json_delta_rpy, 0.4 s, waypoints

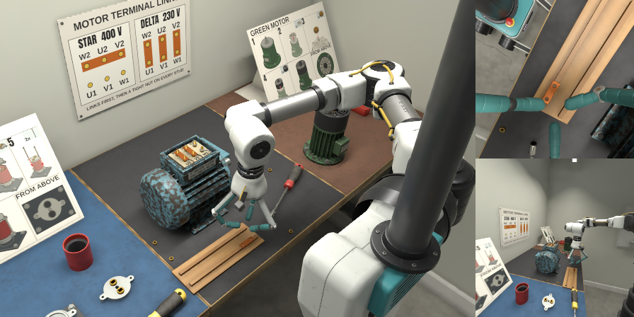R 393 -124 54, -1 0 -100, 100 2 -1, 28, tips 0 -21 168, 18 10 168, -18 10 167. Base. Camera -134 443 947, 54 -54 -65, -67 -74 5

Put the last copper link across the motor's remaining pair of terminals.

{"arm": {"position": {"x": -1.6, "y": -0.4, "z": -61.9}, "rotation": {"roll": 0.1, "pitch": -0.3, "yaw": 0.4}, "thumb": {"thumb_x": 0.0, "thumb_y": 0.5, "thumb_z": -0.6}, "index": {"index_x": 0.2, "index_y": 0.4, "index_z": -0.1}, "middle": {"middle_x": -0.1, "middle_y": 0.1, "middle_z": -0.1}}}
